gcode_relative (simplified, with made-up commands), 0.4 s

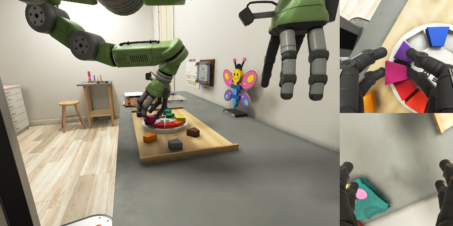R 524 -408 218, 0 0 -100, 66 75 0, 126, tips 18 -74 147, 18 74 147, -18 74 147, -18 -74 147. L 394 26 75, -27 37 -89, 93 33 -14, 28, tips 18 22 146, 18 -22 147, -18 -24 147, -18 24 147. Base. Camera 195 -614 258, 40 88 -27, 91 -42 -2

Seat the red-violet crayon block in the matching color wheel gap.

T2 G91 G1 X6.5 Y2.1 Z-16.0 A-0.1 B-0.6 C0.0 S27.9
T2 M100 (middle) 0.0 1.1 0.0
T2 M100 (ring) 0.0 -2.0 -1.0
